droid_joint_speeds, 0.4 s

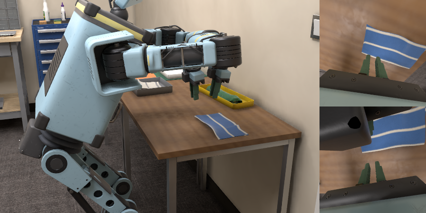R joints 126 25 -100 120 -96 74 -87, 418 -37 901, 13 13 -98, 5 -99 -12, 16. L joints 116 0 -89 69 -87 99 73, 508 -31 896, -14 11 -98, 5 -99 -12, 16. Torso joints 387. Base. Camera -155 -1396 1381, 28 90 -34, 95 -30 -1

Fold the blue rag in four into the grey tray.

[0.00, 0.00, 0.00, 0.00, 0.00, 0.00, 0.00, 0.86, 0.00, 0.00, 0.00, 0.00, 0.00, 0.00, 0.00, 0.86, 0.000, 0.009, -0.043, 0.000]
